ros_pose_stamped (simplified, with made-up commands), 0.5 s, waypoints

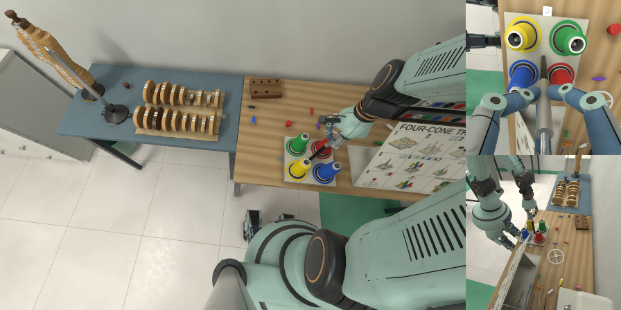R 323 -85 216, 0 0 -100, 90 -43 0, 9, tips 0 -12 146, 12 6 146, -11 6 146. Base. Camera 29 216 740, 36 4 -93, 11 -99 0
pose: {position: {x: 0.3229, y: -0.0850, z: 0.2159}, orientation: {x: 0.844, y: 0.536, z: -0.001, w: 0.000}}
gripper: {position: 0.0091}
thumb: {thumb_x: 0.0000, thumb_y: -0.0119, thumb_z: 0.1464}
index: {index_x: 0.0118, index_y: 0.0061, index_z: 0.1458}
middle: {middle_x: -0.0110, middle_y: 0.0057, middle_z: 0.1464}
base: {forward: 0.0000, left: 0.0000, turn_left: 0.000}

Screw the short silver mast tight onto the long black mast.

pose: {position: {x: 0.3243, y: -0.0854, z: 0.2168}, orientation: {x: 0.999, y: -0.040, z: 0.002, w: 0.000}}
gripper: {position: 0.0000}
thumb: {thumb_x: 0.0000, thumb_y: 0.0025, thumb_z: 0.1387}
index: {index_x: -0.0061, index_y: -0.0044, index_z: 0.1345}
middle: {middle_x: 0.0074, middle_y: -0.0033, middle_z: 0.1351}
base: {forward: 0.0003, left: -0.0004, turn_left: 0.000}
